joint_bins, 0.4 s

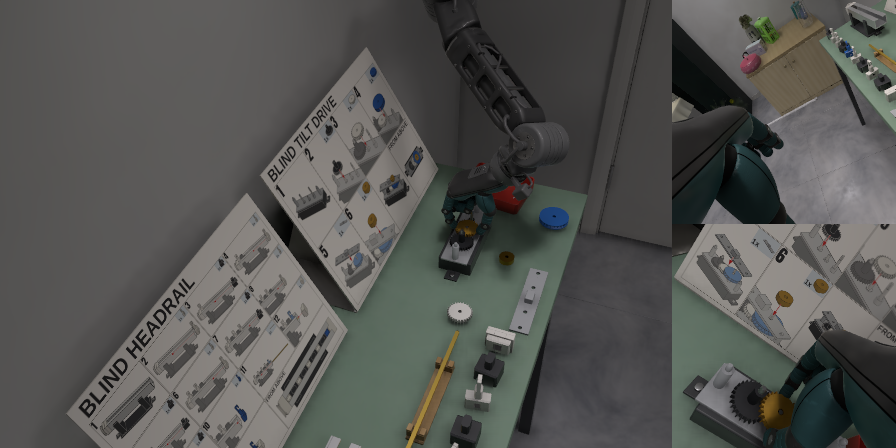R joints 50 56 -78 94 42 -100 142, 470 -419 875, 0 0 -100, -17 -99 0, 20, tips 15 22 124, 16 70 125, 7 44 70, -10 41 62. L joints 81 17 -84 113 46 -98 91, 457 -51 1116, 0 0 -100, -100 0 0, 96, tips 15 12 123, 21 -106 124, 4 -106 125, -13 -107 122. Torso joints 452. Camera 1472 -329 1796, -70 -24 -67, -25 96 -8

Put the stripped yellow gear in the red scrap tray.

132 134 133 139 132 118 126 14 128 128 128 128 128 128 128 128 126 128 129 126 128 128 128 128 128 128 128 255 128 128 128 128 128 128 128 128 128 128 128 128 128
